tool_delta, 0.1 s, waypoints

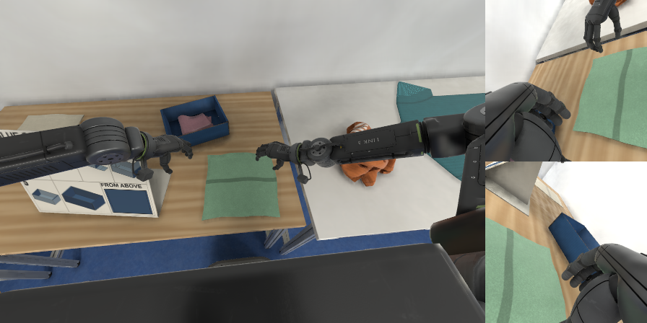R 84 549 344, -26 96 14, -85 -30 44, 55, tips 13 5 105, 18 73 106, 3 73 105, -10 74 102, -23 73 92. L -178 441 278, 0 100 0, -64 0 -77, 55, tips 13 -5 104, 18 -73 105, 3 -73 105, -11 -74 102, -23 -74 92. Base. Head -6 57. Camera 645, 0 84 54, 100 0 0

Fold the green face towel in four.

R502496502504499511501t500500500i500500500m500500500r500500500l500500500 L504489517501501493501t500500500i500500500m500500500l500499500 B499499499
